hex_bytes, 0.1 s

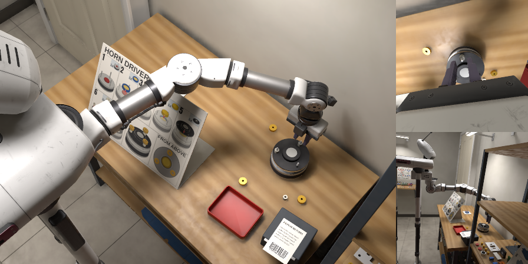R 304 1287 762, 0 100 1, 75 0 -67, 25. Base. Camera 2195, -1 85 52, 100 1 0

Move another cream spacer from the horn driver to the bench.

80380284B800800800C5B800800800
